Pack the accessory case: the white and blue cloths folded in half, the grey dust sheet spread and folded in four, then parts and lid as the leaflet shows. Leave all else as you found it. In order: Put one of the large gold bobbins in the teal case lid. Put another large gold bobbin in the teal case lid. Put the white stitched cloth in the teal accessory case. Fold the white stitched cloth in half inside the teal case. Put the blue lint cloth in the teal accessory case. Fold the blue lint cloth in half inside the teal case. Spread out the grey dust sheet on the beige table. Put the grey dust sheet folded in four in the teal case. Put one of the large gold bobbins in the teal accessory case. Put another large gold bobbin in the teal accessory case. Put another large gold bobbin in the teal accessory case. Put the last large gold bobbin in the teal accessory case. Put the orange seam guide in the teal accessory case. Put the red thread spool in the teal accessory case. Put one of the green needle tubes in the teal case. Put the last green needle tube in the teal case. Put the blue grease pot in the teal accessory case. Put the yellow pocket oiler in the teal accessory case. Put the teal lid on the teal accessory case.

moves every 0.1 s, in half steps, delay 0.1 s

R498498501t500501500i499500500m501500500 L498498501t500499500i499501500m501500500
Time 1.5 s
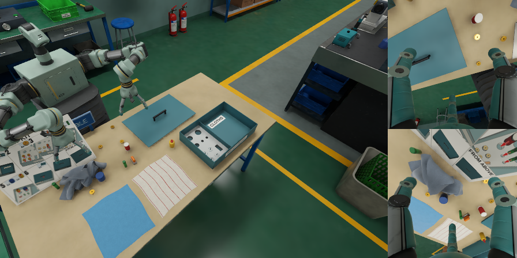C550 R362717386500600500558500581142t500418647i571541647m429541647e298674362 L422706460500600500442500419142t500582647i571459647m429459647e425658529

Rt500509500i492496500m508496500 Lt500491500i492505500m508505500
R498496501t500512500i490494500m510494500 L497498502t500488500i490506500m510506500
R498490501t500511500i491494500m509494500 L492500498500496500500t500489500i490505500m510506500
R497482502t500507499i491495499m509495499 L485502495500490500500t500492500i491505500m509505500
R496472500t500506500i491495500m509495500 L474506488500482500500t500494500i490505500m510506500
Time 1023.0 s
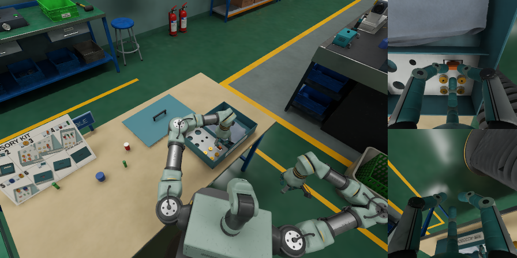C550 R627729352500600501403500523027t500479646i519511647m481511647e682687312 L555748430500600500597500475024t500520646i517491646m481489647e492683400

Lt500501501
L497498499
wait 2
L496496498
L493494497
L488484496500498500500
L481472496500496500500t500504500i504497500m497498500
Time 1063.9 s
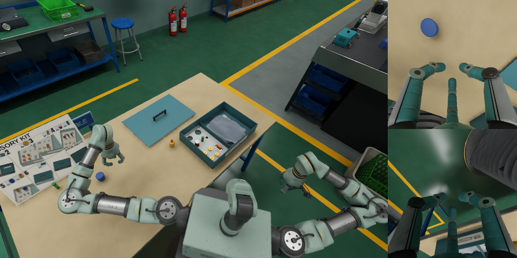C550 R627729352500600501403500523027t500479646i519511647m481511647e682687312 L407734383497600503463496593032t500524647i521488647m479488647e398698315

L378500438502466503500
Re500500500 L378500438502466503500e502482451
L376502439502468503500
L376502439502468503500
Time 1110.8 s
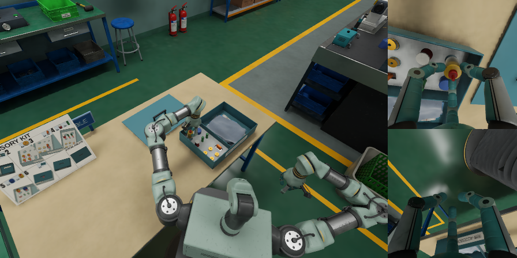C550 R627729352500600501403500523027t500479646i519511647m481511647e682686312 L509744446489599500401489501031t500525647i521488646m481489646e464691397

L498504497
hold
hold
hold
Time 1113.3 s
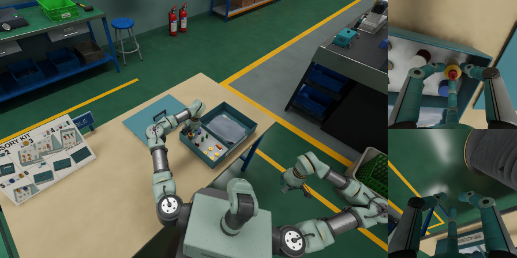C550 R627729352500600501403500523027t500479646i519511647m481511647e682686312 L510750446489599500401489501031t500525647i521488646m481489646e465695397

L498506497
L499506498
L499508498
L499508498
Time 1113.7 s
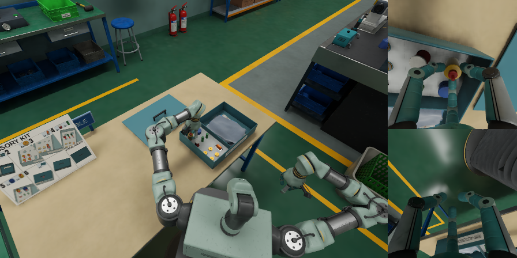C550 R627729352500600501403500523027t500479646i519511647m481511647e682686312 L509751446489599500401489501031t500525647i521488646m481489646e465695397

L498508497
L498506497
L498506497
L498504497
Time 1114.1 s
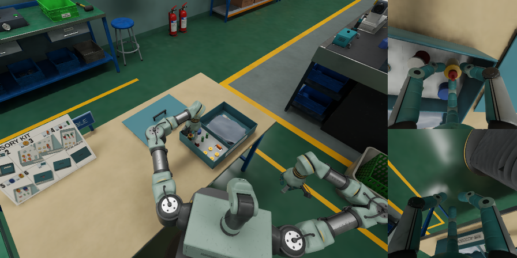C550 R627729352500600501403500523027t500479646i519511647m481511647e682686312 L509752446489599500401489501031t500525647i521488646m481489646e465697397

L498504497
hold
hold
hold
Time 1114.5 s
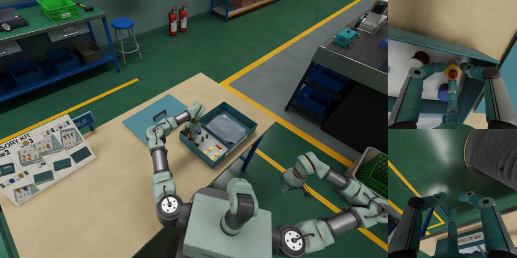C550 R627729352500600501403500523027t500479646i519511647m481511647e682686312 L509753446489599500401489501031t500525647i521488646m481489646e464697397

Lt500497499i497503499m501501500
Lt500499500i499500500m501500500
L499498498t500502500i501499500m499499500
Lt500503500i503499500m498498500
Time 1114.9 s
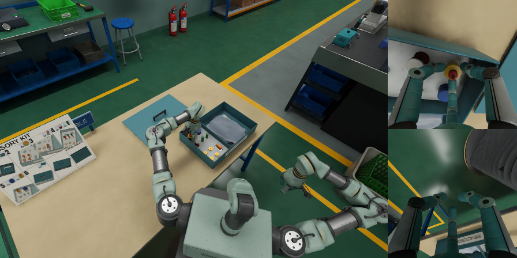C550 R627729352500600501403500523027t500479646i519511647m481511647e682686312 L509753446489599500401489501033t500526647i521488647m480489647e464697397

Lt500504500i504498500m497498500
hold
Lt500501500m497498500
Lt500499500
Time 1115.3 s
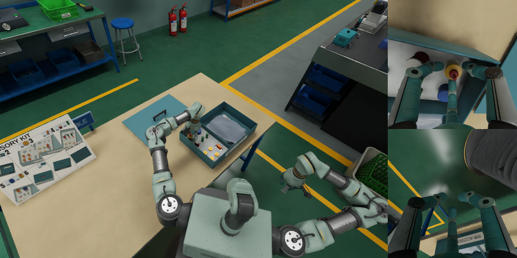C550 R627729352500600501403500523027t500479646i519511647m481511647e682686312 L509753446489599500401489501040t500530647i525486647m477487647e465697397

Lm498499500
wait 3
L499494498
L499488498
L499480498
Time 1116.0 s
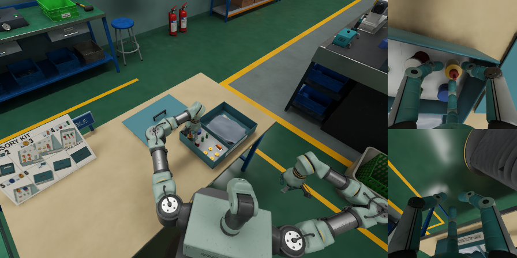C550 R627729352500600501403500523027t500479646i519511647m481511647e682686312 L509753446489599500401489501042t500529647i525486647m475485647e465697397

L501472497
L501468497
L501464497
L499464498
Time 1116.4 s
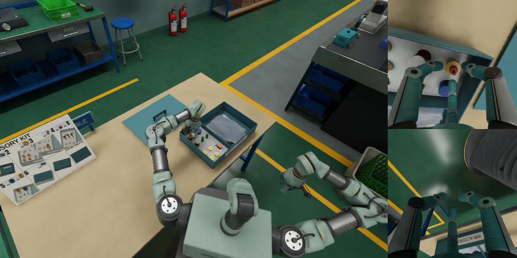C550 R627729352500600501403500523027t500479646i519511647m481511647e682686312 L510749446489599500401489501042t500529647i525486647m475485647e465695397

L499464498
L499468498
L499474498
L500482496
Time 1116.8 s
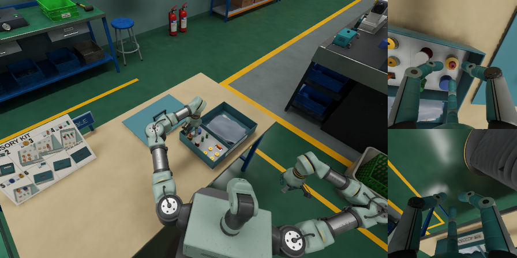C550 R627729352500600501403500523027t500479646i519511647m481511647e682686312 L510744446489599500401489501042t500529647i525486647m475485647e465691397

hold
hold
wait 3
L497496499t500503500i503498500m497498500
L497494499t500504500m496498500
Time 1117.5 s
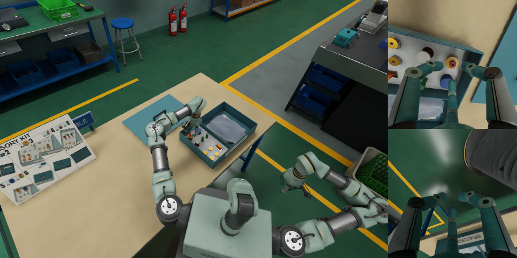C550 R627729352500600501403500523027t500479646i519511647m481511647e682686312 L510742446489599500401489501042t500529647i525486647m475485647e465690397

L494486502501504497500i503498500
L491476501501506497500
L484462505500510496500
L475454509498514494500
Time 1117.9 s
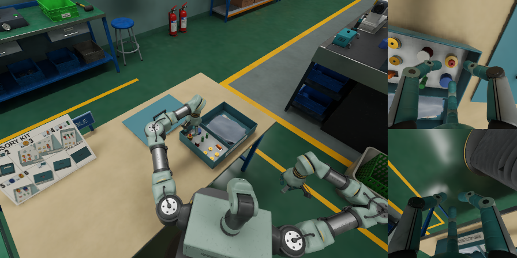C550 R627729352500600501403500523027t500479646i519511647m481511647e682686312 L509741446490600500401490503050t500533647i528484647m472483647e465689397

L461454518498520494500
L448460526498524494500
L434468535500530493500
L422476541500534493500
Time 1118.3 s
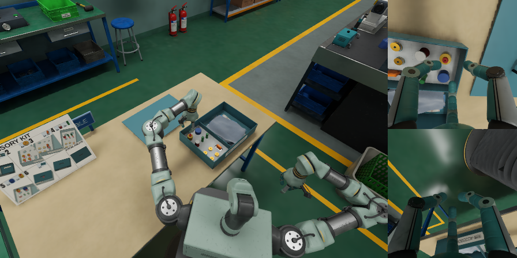C550 R627729352500600501403500523027t500479646i519511647m481511647e682686312 L504734449493600500401493513050t500533647i529483647m471483647e462684396

L415480545500536493500
L415482545498536494500
L428486539498530494500
L443488529500524496500
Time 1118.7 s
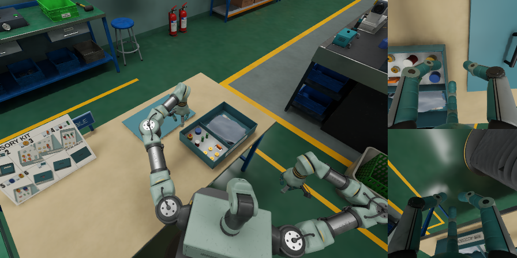C550 R627729352500600501403500523027t500479646i519511647m481511647e682686312 L491730457498600500405498532050t500533647i529483647m471483647e460681395

L463492516501516497500
L479494508
hold
hold
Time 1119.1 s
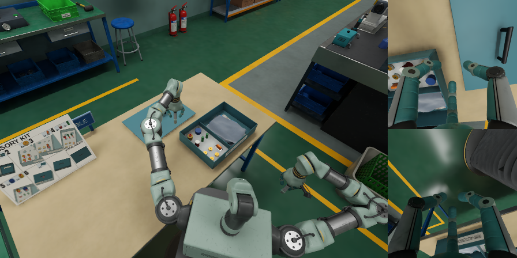C550 R627729352500600501403500523027t500479646i519511647m481511647e682686312 L484729462500600500410500543050t500533647i529483647m471483647e462680395

hold
hold
L497498495
L490498492 B501499498
L480498487500498500500 B503497496
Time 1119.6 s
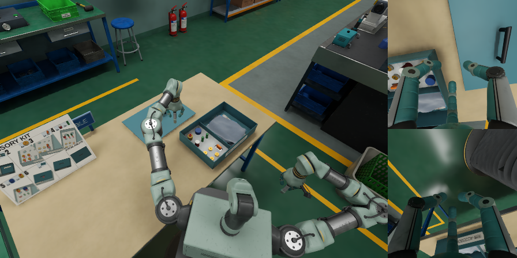C550 R627729352500600501403500523027t500479646i519511647m481511647e682686312 L483729462500600500410500543050t500533647i529483647m471483647e462680395

L471498481 B505496493
L463498476500496500500 B507494491
L453498471500496500500 B509493489
L442496466500494500500 B510492488
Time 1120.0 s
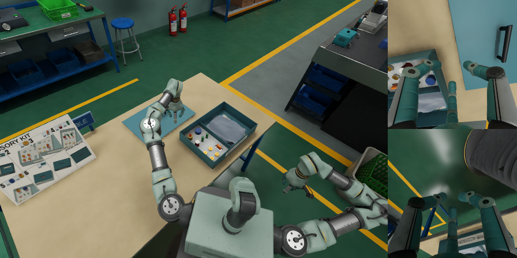C550 R631729352500600501403500525027t500479646i519511647m481511647e685686311 L484729462500600500410500544050t500533647i529483647m471483647e461680396

L438496462500494500500 B511491486
L430496457500492500500 B511490485
L426496455500492500500 B512490484
L423498454500492500500 B512489484
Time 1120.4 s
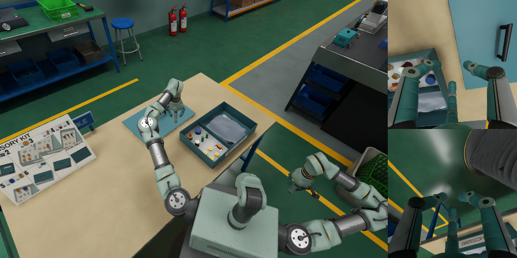C550 R638729352500600500404500529027t500479646i519511647m481511647e690686309 L485729462500600500410500544050t500533647i529483647m471483647e458681398

L420498453500492500500 B513489483
L420498453500492500500 B513489483
L423496454500492500500 B513490483
L424498456500492500500 B512490484
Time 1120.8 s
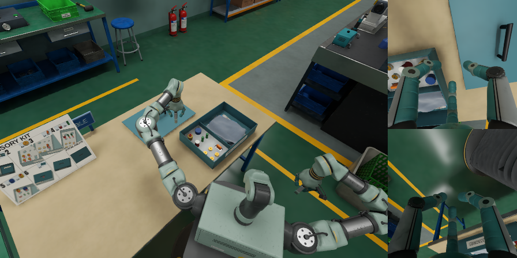C550 R646729351500600501406500534027t500479646i519511647m481511647e696686306 L485729462500600500410500544050t500533647i529483647m471483647e455681399

L428498458500492500500 B511490485
L435498461 B510491487
L442496466499494498500 B509492489
L450496470 B508494490
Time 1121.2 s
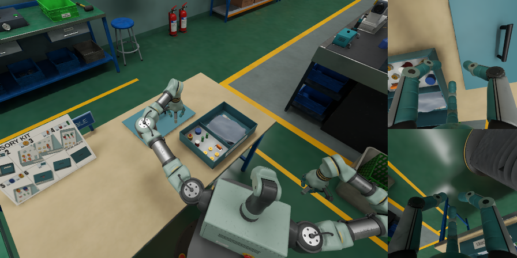C550 R654729350500600501407500537027t500479646i519511647m481511647e702686302 L485729462500600501410500544050t500533647i529483647m471483647e455683399

L459498476500496500500 B506495492
L469498482 B505497494
L480498487498498501500 B503498497
L487496491
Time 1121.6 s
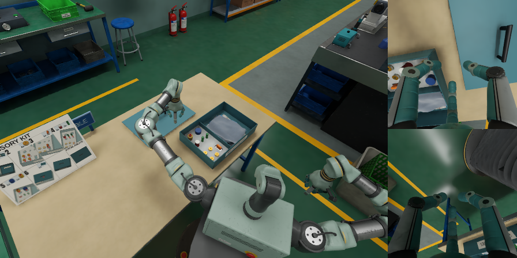C550 R657729350500600501408500539027t500479646i519511647m481511647e705686301 L484729462500600501410500544050t500533647i529483647m471483647e454683399

L491498494500498500500 B501499499
L492496491 B502499498
L491496489 B503499497
L489496486500498500500 B505500497
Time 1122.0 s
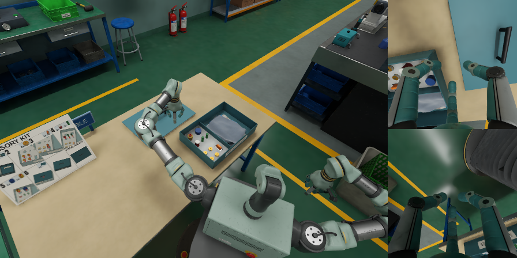C550 R658729350500600501408500540027t500479646i519511647m481511647e705686301 L483729462500600500410500543050t500533647i529483647m471483647e454684399

L483498480 B506499496
L477498475500496500500 B508499494
L472498471 B509499493
L471496466500496500500 B510499493
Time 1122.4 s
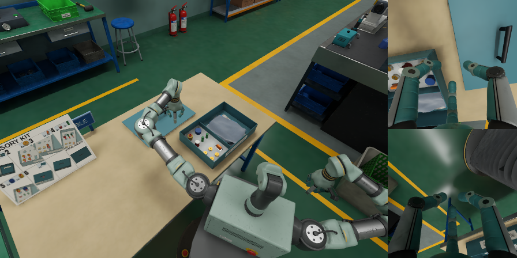C550 R660729351500600500409500541027t500479646i519511647m481511647e707686301 L484729462500600500410500543050t500533647i529483647m471483647e454684399

L466498465 B511498492
L463496460500496500500 B513498491
L460496456500496500500 B514498490
L457496454500494500500 B514497490
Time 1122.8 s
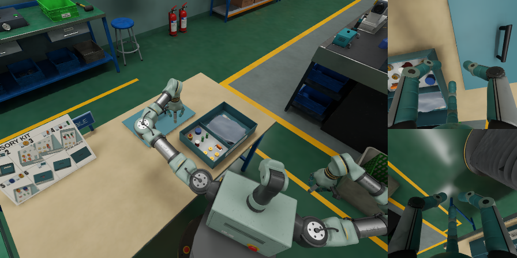C550 R663729353500600501410500543027t500479646i519511647m481511647e709686302 L484729462500600500410500544050t500533647i529483647m471483647e453686401

L454498451 B515497489
L452496447500494500500 B516497488
L451496446498494501500 B516498488
L448498448498494501500 B517497488
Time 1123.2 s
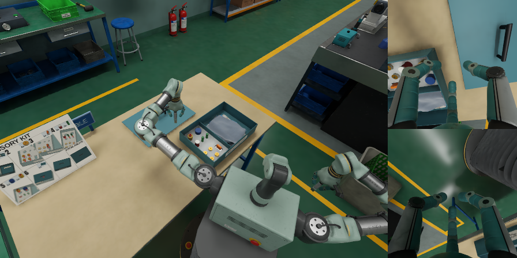C550 R669729354500600501411500546027t500479646i519511647m481511647e712686302 L485729463500600501410500544050t500533647i529483647m471483647e453688402

L446496445500494500500 B517497488
L446498445500494500500 B518497487
L446496442500494500500 B518497487
L446496442500494500500 B518497487
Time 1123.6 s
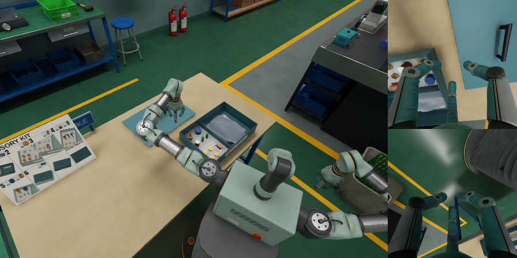C550 R674729357500600500413500549027t500479646i519511647m481511647e716686303 L484729463500600500410500544050t500533647i529483647m471483647e453692403

L446498442498494501500 B517497487
L446496442498494501500 B517497487
L446498442498494501500 B517497487
L448496445500494500500e478524450 B517497488
